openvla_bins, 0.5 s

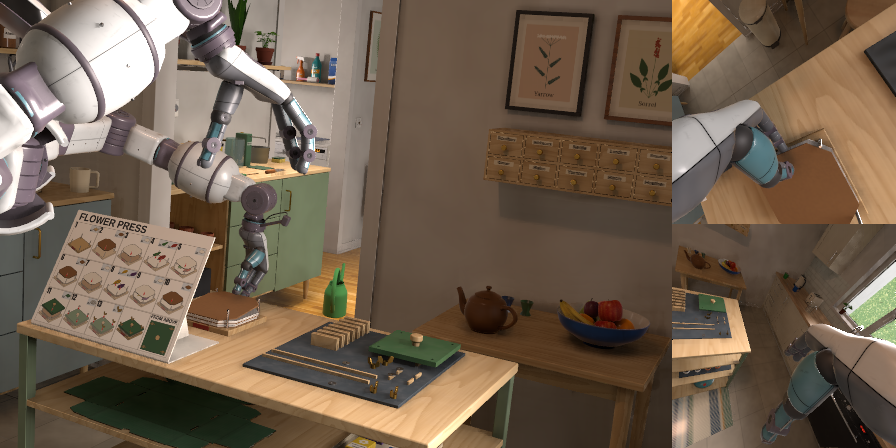R -124 -98 1309, -7 98 18, 94 1 34, 119, tips 21 -14 152, 30 130 154, 6 130 155. L -254 179 2311, -40 81 -42, -17 -52 -84, 8, tips 21 -38 153, 23 -79 155, 9 -54 86. Base. Camera 687, 8 -98 -18

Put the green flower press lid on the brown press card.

128 128 128 128 128 128 255 128 128 128 128 128 128 128 128 128 137 114 139 128 128 128 14 128 128 128 129 129 128 128 128 131 128 128 128
